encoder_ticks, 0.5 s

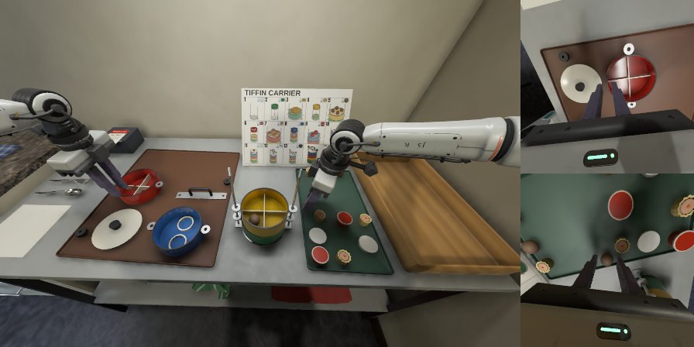R joints 98 39 -112 98 -85 65 -5, 485 -162 36, 5 11 -99, -89 46 0, 46. L joints 104 63 -111 82 -82 83 -76, 495 435 92, 0 0 -100, 100 -7 0, 22. Torso joints 381. Base. Head 0 45. Camera 151 0 502, 71 0 -71, 0 -100 0
3163,2490,773,3167,1077,2792,1989,46,3232,2761,786,2982,1112,2990,1183,22,381,0,0,2048,2047,2560

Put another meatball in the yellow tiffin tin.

3158,2490,771,3165,1073,2787,1988,27,3232,2761,786,2982,1112,2990,1183,22,381,0,0,2048,2047,2560
